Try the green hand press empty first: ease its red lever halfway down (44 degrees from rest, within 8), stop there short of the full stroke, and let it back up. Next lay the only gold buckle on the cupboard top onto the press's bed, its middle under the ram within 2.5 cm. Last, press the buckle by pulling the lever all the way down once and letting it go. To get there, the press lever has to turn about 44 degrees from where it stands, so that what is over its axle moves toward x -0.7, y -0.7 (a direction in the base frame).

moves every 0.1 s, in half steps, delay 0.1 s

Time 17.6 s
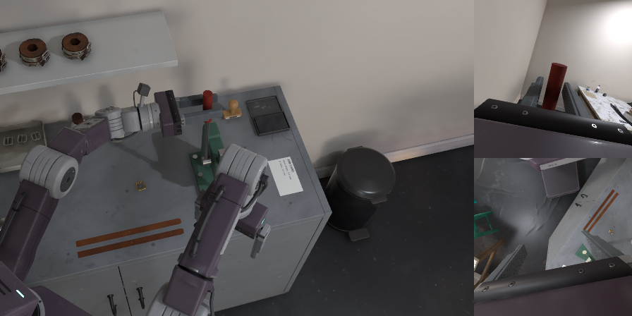C559 R517753356500600500412500548110e495719307 L513780457597500526526488404039e426750387

L499498494
L503496482506502502500
L509496467514504505500
L513496448523508506500
L519498432530512509500
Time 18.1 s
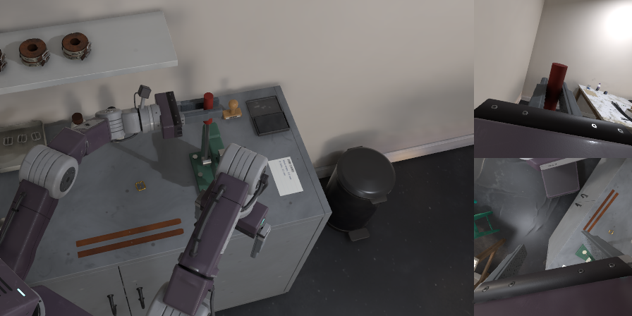C559 R518753357500600500412500548110e495719307 L514780455597500525525493403024e426748386

L521504426535514510500
L519508425533514512500
L519514425533514512500
L518518427533514512500
L519524428534514514500
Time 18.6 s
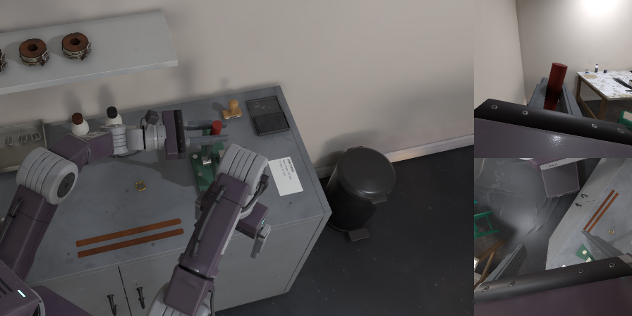C559 R518753356500600500412500548110e495719307 L519782437599503516514525404024e428742380

L517528431533514516500
L516532436531514515500
L513532443527512514500
L509524460519508511500
L504514473513506506500
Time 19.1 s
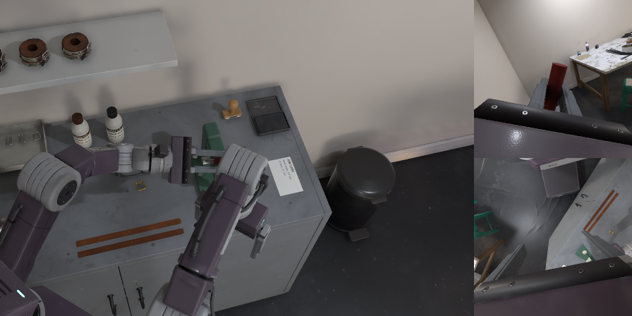C559 R518753356500600500412500548110e495719307 L524791419599514507498555417024e431738374

L503506485
L500500493
hold
hold
hold
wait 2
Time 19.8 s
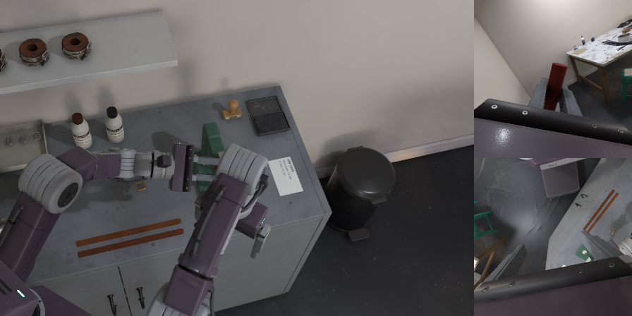C559 R517753356500600500412500548110e495719307 L524792417599516506495559419024e432738374

L497488508492498497500
L492478521486496492500
L488468538477494488500
L484464550470490486500
L483464559467488484500
L481466565464488484500
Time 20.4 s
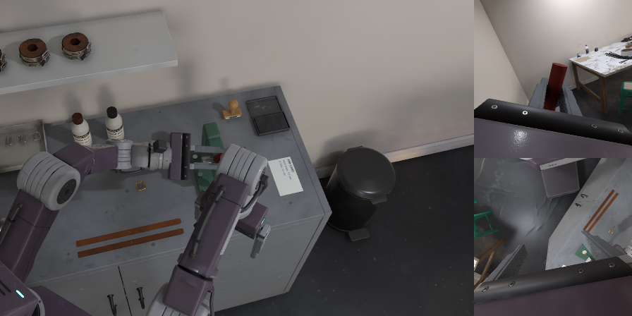C559 R517753356500600500412500548110e495719307 L522787425599510508502546411024e430739377

L478472568464486484500
L478478568463486486500
L480484569465486487500
L479488571465484487500
L478494568464484489500
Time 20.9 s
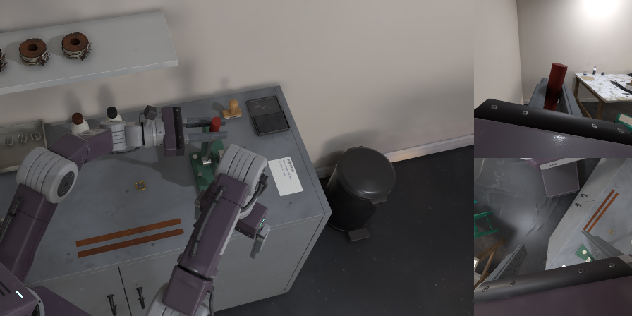C559 R517753356500600500412500548110e495719307 L517780442599501516516515402024e428745383

L481498560467486491500
L486500544477490494500
L491500526486494495521
L496500512492496497500
hold
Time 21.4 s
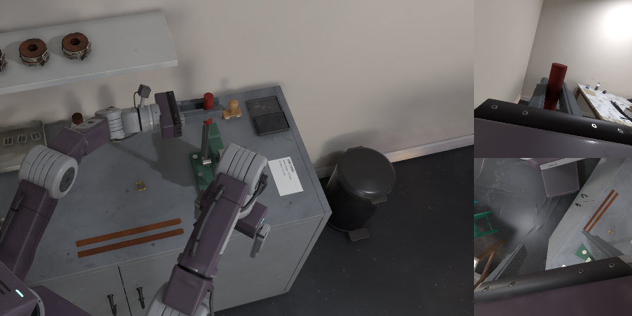C559 R517753357500600500412500548110e495719307 L514780456597500525525490404035e426750387

hold
hold
hold
hold
hold
L498496496
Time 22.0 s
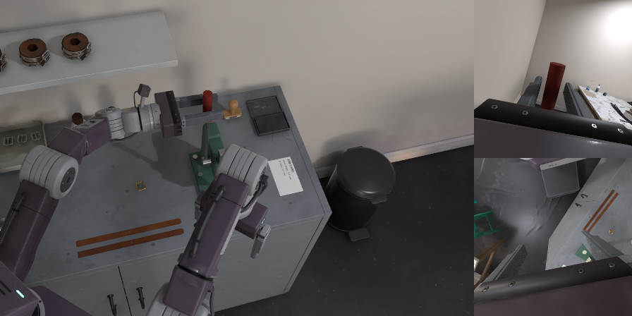C559 R517753356500600500412500548110e495719307 L514780457597500526526489404045e426750387

hold
L497496498
hold
hold
R506510512501500498500
R515524528502500494500
